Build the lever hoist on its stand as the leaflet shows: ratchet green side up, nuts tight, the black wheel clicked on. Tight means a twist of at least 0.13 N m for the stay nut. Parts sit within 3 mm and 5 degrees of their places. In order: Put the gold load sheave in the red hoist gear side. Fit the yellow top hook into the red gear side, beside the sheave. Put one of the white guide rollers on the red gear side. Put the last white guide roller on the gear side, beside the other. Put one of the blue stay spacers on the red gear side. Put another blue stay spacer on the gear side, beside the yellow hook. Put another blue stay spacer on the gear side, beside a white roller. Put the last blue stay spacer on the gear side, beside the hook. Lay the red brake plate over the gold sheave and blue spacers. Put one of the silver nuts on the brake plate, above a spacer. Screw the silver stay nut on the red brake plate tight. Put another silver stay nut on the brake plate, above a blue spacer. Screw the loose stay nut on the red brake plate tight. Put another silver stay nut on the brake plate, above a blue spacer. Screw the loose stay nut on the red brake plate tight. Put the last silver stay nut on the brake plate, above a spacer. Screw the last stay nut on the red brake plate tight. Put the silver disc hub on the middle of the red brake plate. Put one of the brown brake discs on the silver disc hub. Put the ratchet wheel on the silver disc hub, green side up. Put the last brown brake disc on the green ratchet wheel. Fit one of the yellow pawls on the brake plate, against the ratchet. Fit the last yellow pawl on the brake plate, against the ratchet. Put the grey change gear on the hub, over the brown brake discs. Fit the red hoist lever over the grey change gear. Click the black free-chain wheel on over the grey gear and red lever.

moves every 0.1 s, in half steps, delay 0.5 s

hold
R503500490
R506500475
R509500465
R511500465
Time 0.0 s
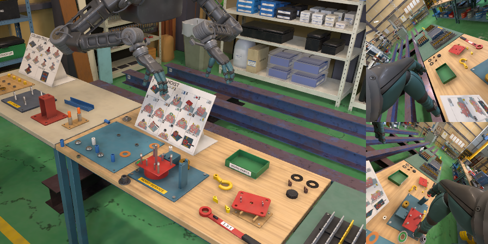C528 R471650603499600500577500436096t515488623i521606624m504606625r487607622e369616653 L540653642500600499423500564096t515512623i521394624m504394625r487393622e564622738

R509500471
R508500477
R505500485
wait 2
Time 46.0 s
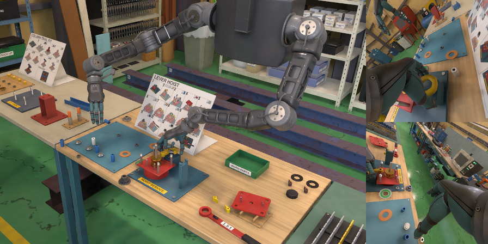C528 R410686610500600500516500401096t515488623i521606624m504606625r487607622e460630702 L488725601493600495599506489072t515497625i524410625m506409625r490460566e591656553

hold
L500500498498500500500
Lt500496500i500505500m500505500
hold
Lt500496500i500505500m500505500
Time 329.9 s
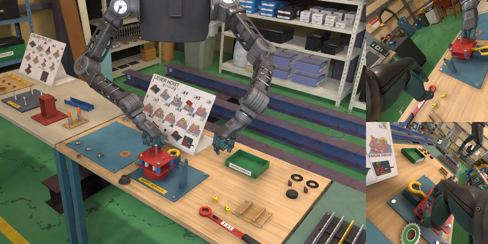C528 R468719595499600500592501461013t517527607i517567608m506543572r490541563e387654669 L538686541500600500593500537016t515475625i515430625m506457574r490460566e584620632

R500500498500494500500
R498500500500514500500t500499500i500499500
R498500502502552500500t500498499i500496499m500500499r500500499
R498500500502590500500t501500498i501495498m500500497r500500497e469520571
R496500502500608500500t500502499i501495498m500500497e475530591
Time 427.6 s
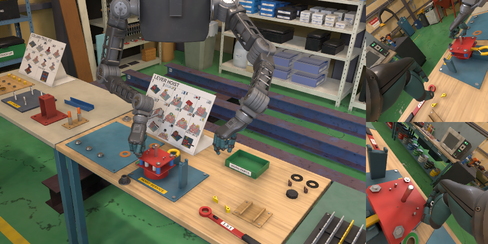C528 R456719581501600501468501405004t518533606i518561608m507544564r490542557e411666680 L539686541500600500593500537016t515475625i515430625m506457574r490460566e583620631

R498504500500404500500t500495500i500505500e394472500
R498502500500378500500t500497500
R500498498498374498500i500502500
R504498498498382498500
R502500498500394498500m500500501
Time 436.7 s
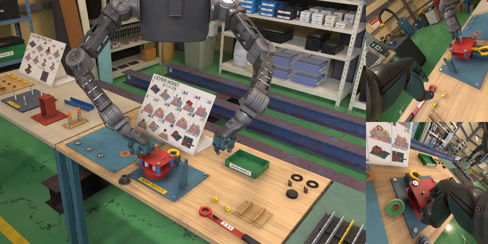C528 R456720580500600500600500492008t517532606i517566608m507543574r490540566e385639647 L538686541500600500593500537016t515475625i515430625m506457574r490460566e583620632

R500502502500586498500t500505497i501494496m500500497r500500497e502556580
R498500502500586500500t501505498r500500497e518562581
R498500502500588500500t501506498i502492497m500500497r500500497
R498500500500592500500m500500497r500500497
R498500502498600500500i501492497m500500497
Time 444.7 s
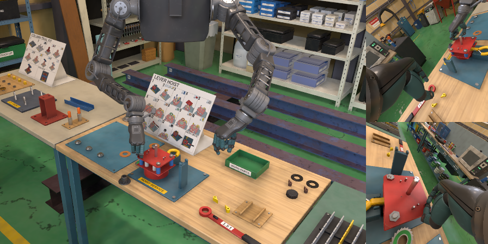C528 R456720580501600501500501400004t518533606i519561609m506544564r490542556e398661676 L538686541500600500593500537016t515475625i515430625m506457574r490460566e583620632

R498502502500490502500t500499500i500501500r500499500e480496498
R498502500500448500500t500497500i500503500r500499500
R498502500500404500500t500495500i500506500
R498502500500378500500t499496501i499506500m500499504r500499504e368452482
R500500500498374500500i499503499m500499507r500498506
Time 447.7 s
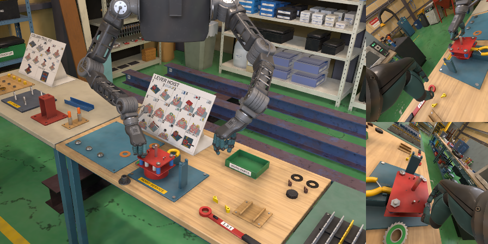C528 R455720580501600500532500405004t518534606i518562606m506543569r490540561e390657672 L538686541500600500593500537016t515475625i515430625m506457574r490460566e583620632

R498502500500528502500t501505498i501495498
R498502502502506500500t500502499i500499499m500500501e495498490
R498502500502484500500t500499500i500501500m500500502r500499501e476496496
R498504500500442500500t500497500i500504500
R498504500500400500500t500497500
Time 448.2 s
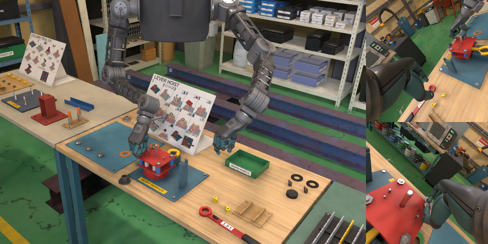C528 R456720581501600500450500413004t518534606i518562607m506543565r490542557e415667679 L539686541500600500593500537016t515475625i515430625m506457574r490460566e583620632

R498502500500376500500i500502500e367450479
R502498498500374500500t499497500i499501500m500500503r500500503
R504498498500386498500m500500504r500499504
R502498500500398498500m500500504
R500498500500406498500t500499501m500500504r500500504
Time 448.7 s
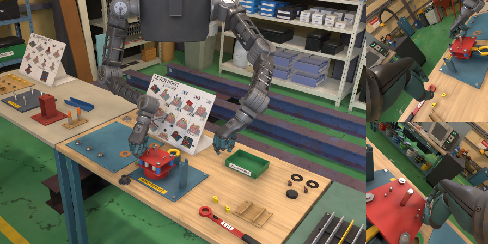C528 R455720581500600500466500406007t518532605i518564607m506543566r490541558e411666677 L539686541500600500593500537016t515475625i515430625m506457574r490460566e583620632

R500498498500412498500i500500501m500500504r500500504
R502500498500418496500
R502500498500420496500
R502498500500424498500
R504496498500432498500t500505500i500495500m500501501r500500501
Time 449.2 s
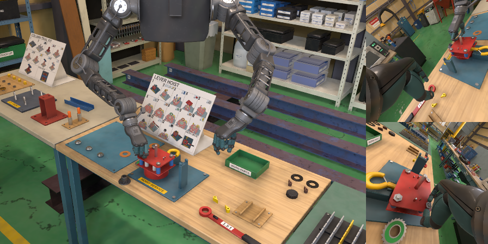C528 R455720580499600500559501419012t517528605i517566607m506543570r490540562e385651666 L538686541500600500593500537016t515475625i515430625m506457574r490460566e584620632

R504498500502452498500
R502500500502472500500i501495500m500500501
Ri501494500e505494489
Rt500501500i500500499
Rt500499499i500498498m500500499
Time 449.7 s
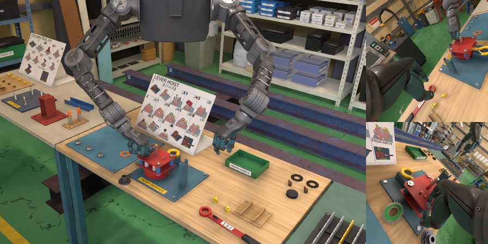C528 R456720580500600499597500475012t517528606i517566608m506543573r490540565e382641652 L538686541500600500593500537016t515475625i515430625m506457574r490460566e584620632

Rt501502498i501495497m500500497r500500498
Rt501505497i502492496r500500497
R498500500500522500500m500500497
R496500500500558500500t500506498i501491496m500500497r500500497e474508539
R498500502500584500500m500500497r500500497e476532569
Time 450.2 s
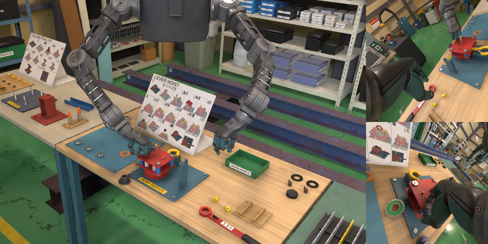C528 R456720580500600500600500492006t517532607i518562608m506543575r490540566e386640648 L538686541500600500593500537016t515475625i515430625m506457574r490460566e584620632

R498500502500590500500m500500497e496554585
R496500502500590500500m500500497r500501497e514558585
R496500502500590500500t501506497m500500497
R496500502500594500500
R496500502498600500500m500500497r500501498
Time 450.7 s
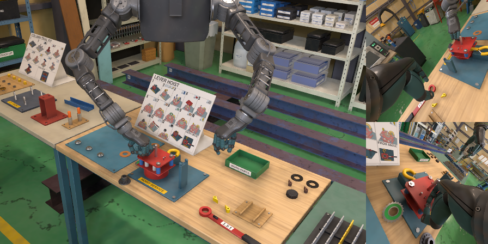C528 R456720580500600500595500468004t518533606i518561608m507543570r490540562e384641651 L539686541500600500593500537016t515475625i515430625m506457574r490460566e583620632

R496498502498608500500
R496498502500618500500
R496498502500618500500i502490495m500501499r500501499e626546532
R496500504500604502500e594524499
R496500504498576502500e550506475
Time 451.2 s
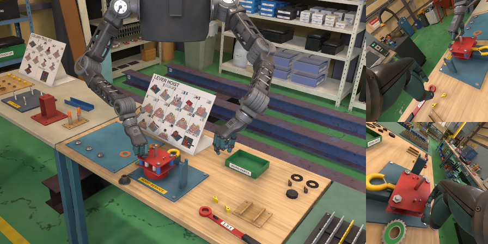C528 R456720580500600501545501411004t518533606i518561609m507543565r490541558e388654669 L538686541500600500593500537016t515475625i515430625m506457574r490460566e583620632

R496500502500546502500e518498474
Rt500503499i501495498
R498500502500500502500t499500500i499500500
R498502502500466500500t500498500i500503500
R498502500500420500500t500495501i500505499e408478501
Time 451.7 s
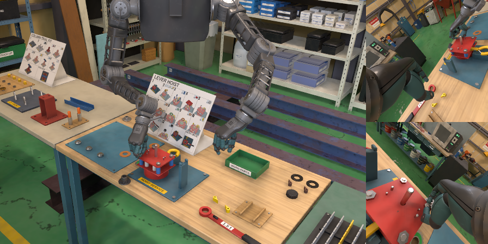C528 R456720581501600501456501410005t519533606i518561609m507544563r490543556e414667680 L539686541500600500593500537016t515475625i515430625m506457574r490460566e583620631

R496502500500386500500t500495501i500505500
R498498498498374500500t500497500
R502498500500378498500i499502500m500499504r500499504
R504498498500392498500t499500500m500499507r500498506
R500498498500404498500i500500499m500499507r500498506
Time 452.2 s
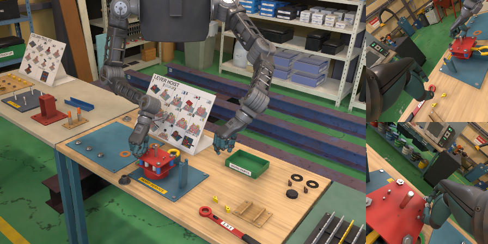C528 R455720581500600501457501410007t518532606i518563609m507544563r490543556e414666676 L539686541500600500593500536016t515475625i515430625m506457574r490460566e583620632

R500500498500412496500i500499499m500500506r500499505
R498498498500416496500m500500504
R500498496500418498500m500500503r500500502
R502498498500422498500e511472443
R504498498500426498500t500501500i500499500r500500501
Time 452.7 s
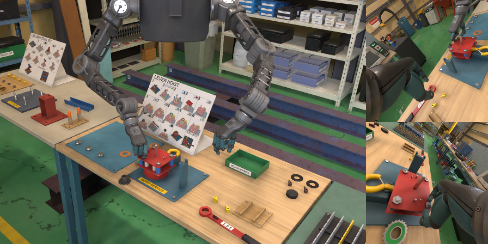C528 R456721580499600500552501415013t518528606i517567608m507543568r490541561e386653668 L538686541500600500593500537016t515475625i515430625m506457574r490460566e584620632

R502498498500442498500t500505500i501495500
R504498500500462500500
R502500500500486500500i501495500
R500500500500504500500i500495500
R498500500502532500500t500497500i500499500
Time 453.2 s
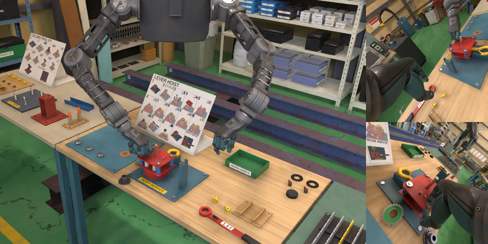C528 R456721580500600500595500469012t518528606i517566608m507543574r490540565e381641653 L538686541500600500593500537016t515475625i515430625m506457574r490460566e583620632

R498500502502560500500t500500498i500497498m500501499r500500499e478514542
R498500502500582500500t501505497i501495497m500500497r500500497e487538572
R498500502500588500500t501506497i502493496m500500497e502554584
R496500500500588500500m500500497r500500497
R496500500500586500500t500506498i501490496m500500497r500500497
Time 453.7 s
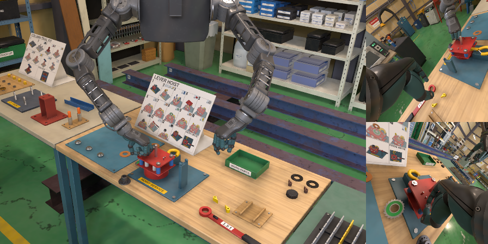C528 R456720580501600500599499487005t518532607i518561608m507543574r490540566e385640648 L538686541500600500593500537016t515475625i515430625m506457574r490460566e584620632

R496500500500592500500t500506498m500500497e551562573
R496500500500600502500i501490495m500500497r500501497
R494500501500610502500m500500497
R494500503500618502500m500500497r500501497
R494500503498614502500e625542530
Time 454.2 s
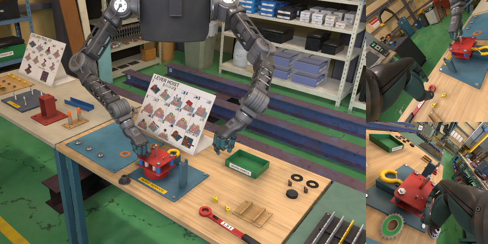C528 R456720580501600501568500427005t518532605i519562608m507543570r490541562e383649663 L539686541500600500593500537016t515475625i515430625m506457574r490460566e583620632

R498502504500596502500m500501498r500501498e586520496
R498502504500570502500e540502472
R498502504500542502500e513498473
R498502502500518502500t500503499i501495497
R498502502500500502500t500501500i500499500
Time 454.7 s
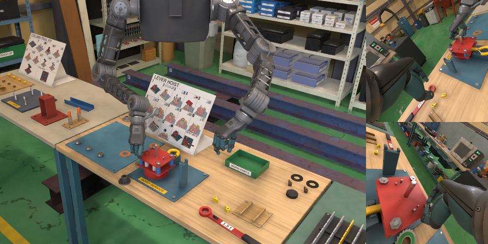C528 R456720580501600501485501401004t518533605i518561609m507543565r490542558e404664679 L538686541500600500593500537016t515475625i515430625m506457574r490460566e584620632

R498502502500470500500t500498501i500502500m500499501
R498502500500424500500t500496500i500504500e412478500
R498502500500390500500t499494501i499505499
R498500498500374500500t500497500
R502498500500378498500t500499500i500502500m500500502r500499503
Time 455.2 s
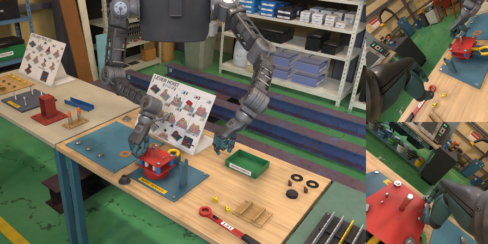C528 R456720581500600500444500417005t519533606i518561609m507544564r490543556e416666676 L538686541500600500593500537016t515475625i515430625m506457574r490460566e583620632

R502496498500390498500i500501500m500500504r500498504
R502498498500402498500t499500500m500500506r500499505
R502500498500410498500m500500506r500499505
R500498496500416498500m500500505r500499505
R500498496500420498500i500499500
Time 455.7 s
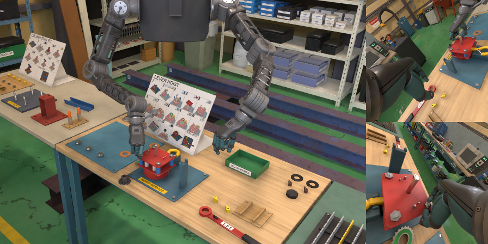C528 R455721581499600501517501401012t518528606i517566608m507543565r490543556e396660674 L538686541500600500593500536016t515475625i515430625m506457574r490460566e583620632

R502498496500424498500r500500502e509470445
R504498498500426498500
R504496498500438498500t500505500i501495500m500500501
R504498500500458498500i501495500
R502498500500480498500i501495500
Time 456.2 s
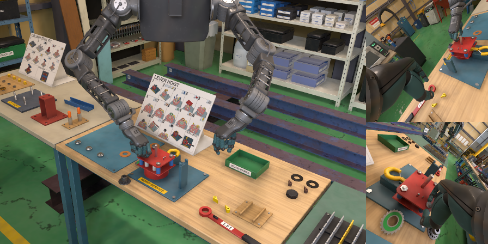C528 R455721580499600500582501443013t517528606i517567608m507543573r490540564e381644658 L538686541500600500593500537016t515475625i515430625m506457574r490460566e583620632

R498500500500492500500i500495500
Rt500497500i500499499
Rt500500498i500496497m500500499r500500499
Rt500504497i501494496m500500497r500500497
Rt501506497i502492496
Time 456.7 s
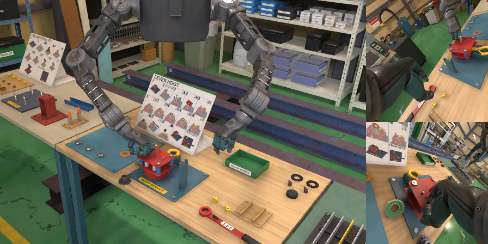C528 R456720580500600500600500490006t517532606i518562608m507543574r490540566e385640648 L538686541500600500593500537016t515475625i515430625m506457574r490460566e583620632

R498500500500502500500t501506498i502491496m500500497r500500497
R498500500500512500500t501510495i502487492m500500497r500500497
R496500502500524500500t501513494i502485491m500500497
R496502502500532500500t501515493i504482490m500500497r500501497
R496502502502534500500m500500497
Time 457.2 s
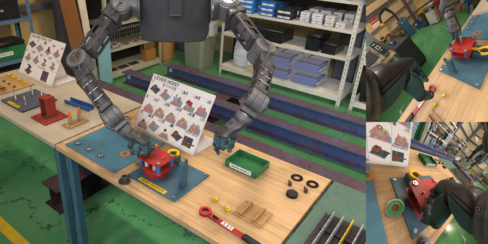C528 R456720580500600500600500492005t517532605i518561608m507543572r490540564e386640648 L539686541500600500593500537016t515475625i515430625m506457574r490460566e583620632

R498500502500494500500t502515492m500500497r500501497
Rm500500497
hold
R498502498m500501498r500501499
hold
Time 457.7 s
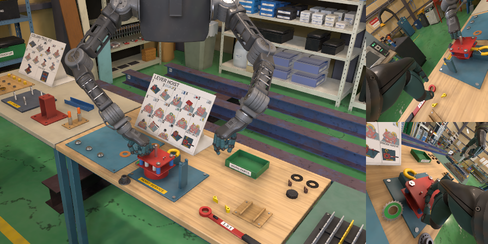C528 R456720580500600500597500476004t517533605i521560608m507543568r490541559e383640650 L538686541500600500593500537016t515475625i515430625m506457574r490460566e583620632

hold
R500500500
hold
hold
hold
R498500498500494500500t501513494i503485491
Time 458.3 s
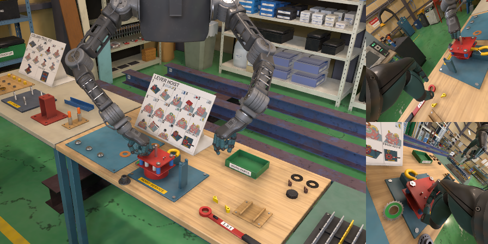C528 R456720580500600500598500481004t518533606i518561609m507544563r490542556e384640649 L538686541500600500593500537016t515475625i515430625m506457574r490460566e583620632

R498502498500488500500t500505498i501494497
Rt500499500i499501500
Rt500497500i498503500
Rt500494501i499505500
Rt499494501i499506499m500499504r500499504
Rt499497500m500500506r500499505
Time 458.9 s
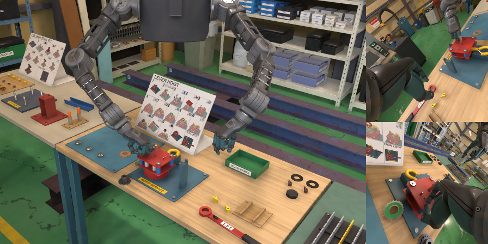C528 R456720580500600500599500484004t518533606i519560609m507544563r490542556e384640649 L538686541500600500593500537016t515475625i515430625m506457574r490460566e583620632

Ri500501499m500500506r500499505
R500500500500526500500t500501500m499500506r500499505
R498500502500560500500m499500505r500499504e478518546
R496500502500570500500t500505500i501495500m500500504r500499504e484532562
Rr500500502
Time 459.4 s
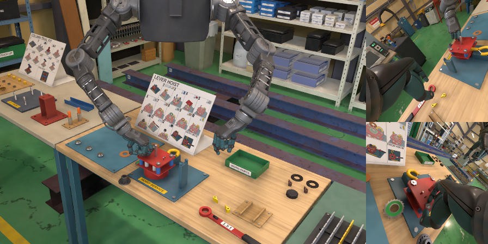C528 R456720580500600500599500486013t518527607i517567608m507544566r490542559e385640649 L538686541500600500593500537016t515475625i515430625m506457574r490460566e583620632

R500498498500510498500i500495500
Ri500501500
R498500500500498500500t500501500
Rt500502500
Rt500503500
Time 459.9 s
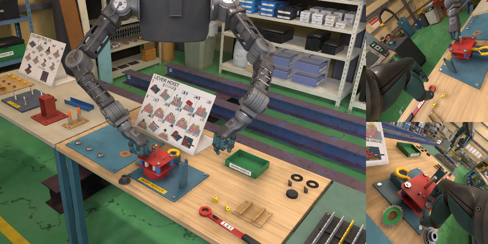C528 R455720580500600500588500453010t517530606i518565608m506544574r490540566e382643655 L538686541500600500593500536016t515475625i515430625m506457574r490460566e583620631

Rt500503500
R500500500500514500500t500499499i500498499
R500500500500528500500t501505496i501492496m500500498r500500498
R500500502500526500500t501512493i502486493m500500497r500500497
R500500502500514500500t502515493i503486493m500500497r500500497
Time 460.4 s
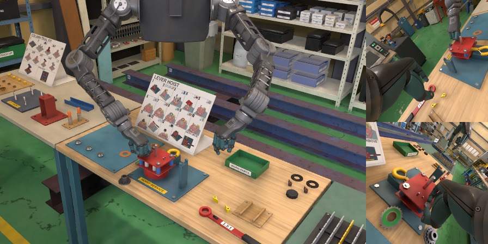C528 R455720580500600500588500453006t517533606i518565608m506544574r490540566e382644657 L538686541500600500593500537016t515475625i515430625m506457574r490460566e584620632

Rt502515492i503485492m500500497r500500497
Rt502516492m500500497r500500497
Ri502484491m500500497r500500497
Rm500500497r500501497
hold
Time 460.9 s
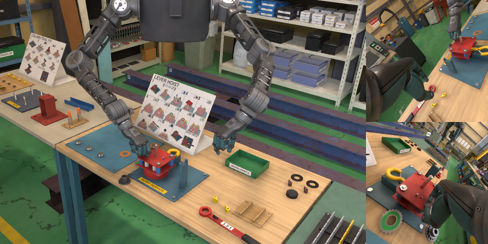C528 R455720580500600500581500441005t517534605i518564607m507544572r490540564e381645659 L538686541500600500593500537016t515475625i515430625m506457574r490460566e584620632

R500502502500512500500m500500497r500501497
R500502502500528500500
R500502502500528500500m500500497r500501498
hold
hold
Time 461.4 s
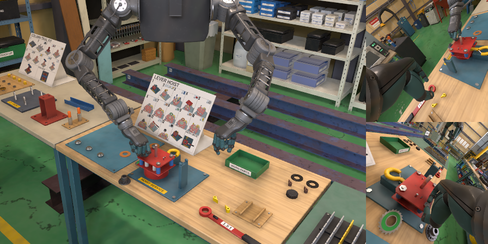C528 R455720580500600500580500440004t518535606i518564608m507544567r490541559e381645659 L538686541500600500593500537016t515475625i515430625m506457574r490460566e584620632

Rm500501499r500501499
hold
R500502500500506500500
R500502502500522500500
R500502502500530500500
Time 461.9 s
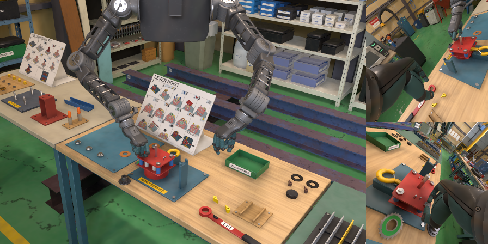C528 R455720580500600500571500429004t518535606i518564608m507544563r490543556e382647662 L538686541500600500593500537016t515475625i515430625m506457574r490460566e584620632

R500502500500522500500
hold
hold
hold
R500502500500510500500
R500502500500522500500
